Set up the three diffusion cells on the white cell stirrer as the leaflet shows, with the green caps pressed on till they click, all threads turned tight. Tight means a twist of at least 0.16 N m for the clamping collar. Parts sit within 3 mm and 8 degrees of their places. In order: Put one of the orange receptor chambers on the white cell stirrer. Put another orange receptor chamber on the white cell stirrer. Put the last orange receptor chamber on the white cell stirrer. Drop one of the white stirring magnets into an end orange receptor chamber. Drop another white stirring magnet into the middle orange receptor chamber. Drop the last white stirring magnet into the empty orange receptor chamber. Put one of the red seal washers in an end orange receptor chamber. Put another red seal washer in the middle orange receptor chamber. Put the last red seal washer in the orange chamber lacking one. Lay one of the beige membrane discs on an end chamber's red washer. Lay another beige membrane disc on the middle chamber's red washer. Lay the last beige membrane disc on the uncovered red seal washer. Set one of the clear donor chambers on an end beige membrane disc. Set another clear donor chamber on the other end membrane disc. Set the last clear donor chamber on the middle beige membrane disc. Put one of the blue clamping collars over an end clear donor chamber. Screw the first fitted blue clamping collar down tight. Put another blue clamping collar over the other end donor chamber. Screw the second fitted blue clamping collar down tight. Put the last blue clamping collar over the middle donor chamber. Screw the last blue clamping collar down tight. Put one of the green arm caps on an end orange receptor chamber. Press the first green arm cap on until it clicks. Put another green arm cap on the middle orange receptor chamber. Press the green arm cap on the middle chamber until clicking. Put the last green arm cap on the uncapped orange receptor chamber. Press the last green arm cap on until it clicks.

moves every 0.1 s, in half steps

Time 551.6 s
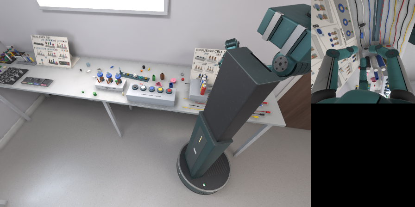C552 R624694478499600500425500433032t500476653i521512653m479512653e620671411

hold
hold
hold
hold
R527508497500502500500
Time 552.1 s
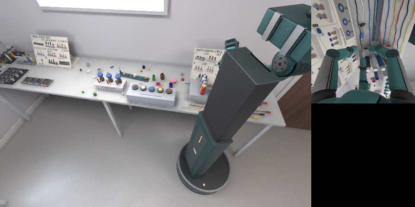C552 R623694478499600500425500433032t500476653i521512653m479512653e620671411

R553514496500504500500
R578522492500506500500
R592524493500508500500
R602528492500508500500
R606528492500508500500
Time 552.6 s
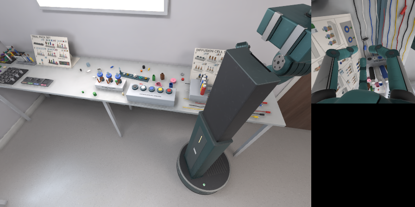C552 R643699476499600500422499437032t500476653i521512653m479512653e628674408

R607530490501508498500
R605530489501508498500
R605530489501506498500
R606528492501506498500
R608528493501506498500
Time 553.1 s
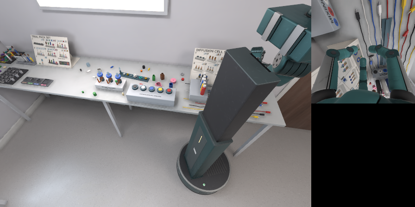C552 R673707474500600500418500443032t500476653i521512653m479512653e638674405

R606528492
R606530492500504500500
R604530491
R604532491501502498500
R602538492
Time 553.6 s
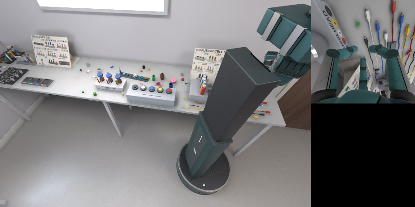C552 R700716471499600500416499445032t500476653i521512653m479512653e650671407

R587556493501498498500
R566572494501494498500
R537578496501494498500
R517574498
R503562499501498498500
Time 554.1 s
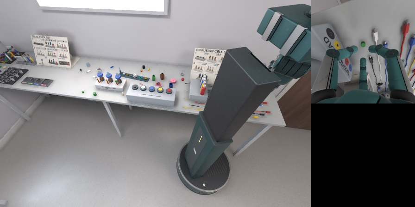C552 R713734470499600500418499442032t500476653i521512653m479512653e658667408

R500546500
R500524500
hold
hold
R497500501
R497504501
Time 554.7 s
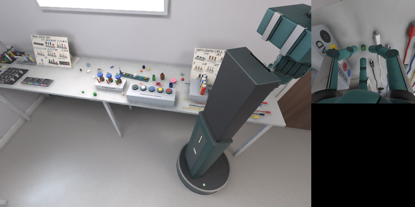C552 R713738470500600500419500442032t500476653i521512653m479512653e659666409

R497518501
R497534501
R497538501
R498532499
R500518500
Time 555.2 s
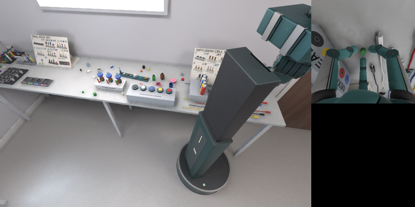C552 R712745470500600500419500442032t500476653i521512653m479512653e660664411

hold
hold
hold
Rt500505500i495497500m505497500
hold
Rt500505500i495497500m505497500
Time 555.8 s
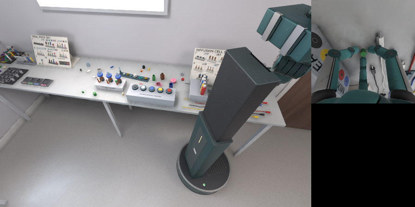C552 R712746470500600500419500442025t500479653i518510653m482510653e660664411

Rt500505500i495497500m505497500
Rt500505500i495497500m505497500
Rt500505500i495497500m505497500
Rt500505500i495497500m506497500
Rt500503498i495497497m505497497
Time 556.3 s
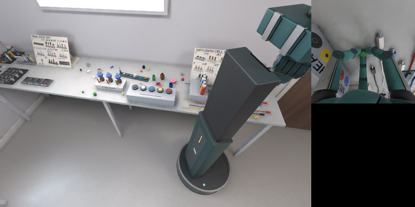C552 R712746470500600500419500442013t500485653i513508654m487507654e660664411

Rt500508495i488493492m512493492
Rt500514492i481489487m518490487
Rt500516492i480489488m519489488
Rt500513493i484490490m514492491
Rt500511495i487492492m511494494
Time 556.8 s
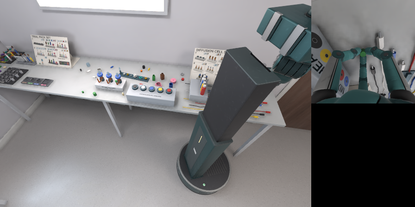C552 R712746470500600500419500442010t500486652i512507652m490506652e660664411

Ri487492492
Ri487492492
R500488500i487492492
R500464500
R500440500
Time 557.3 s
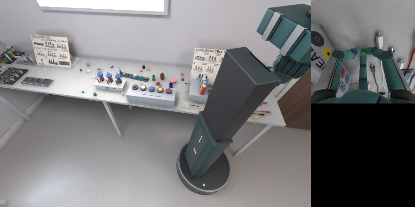C552 R712743470500600500419500442010t500485653i512507652m490506652e659665410

R500424500
R496414495t500512494i486491492m512493493
R489410487t500514493i484489490m513492492
R480420475t500515492i483488489m515491491
R468438463t500516491i482488488m516490490
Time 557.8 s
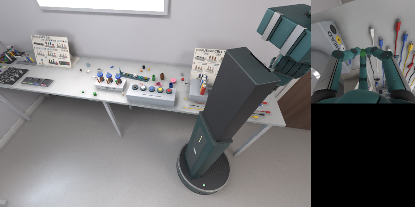C552 R710722468500600500419501442010t500485652i512507652m490506652e655670405

R464460458i482488488m516490490
R467476460i482487488m516490490
R477488473t500515492i482487488m516490490
R489496487t500513493i485489490m513492492
Rt500511495i488490492m510493494
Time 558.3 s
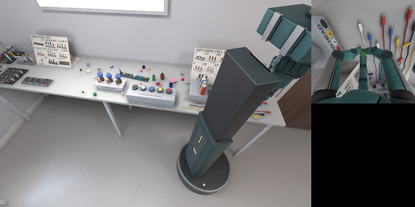C552 R703716460500600500419500442010t500486652i512507652m490506652e650675398

Ri488490492m510493494
Ri488490492m510493494
Rt500512494i488490492m510493494
Ri488490492m510493494
Ri488490492m510493494 B498500500
